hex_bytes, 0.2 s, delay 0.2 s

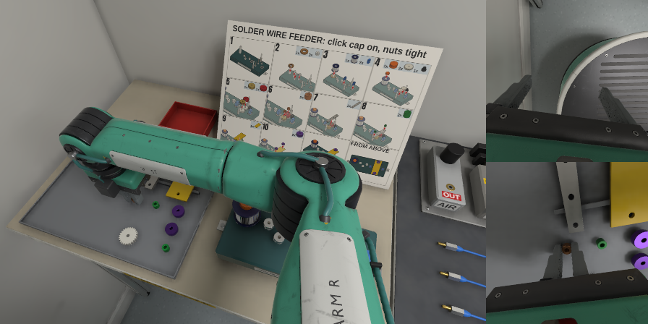R -263 556 320, 0 100 0, 95 0 -32, 15. L -439 1002 20, 4 99 15, 91 2 -41, 110. Camera 1434, -3 80 60, 100 3 0

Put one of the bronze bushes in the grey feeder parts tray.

8027FA8007F97FC7FFBD4800800800800800800000
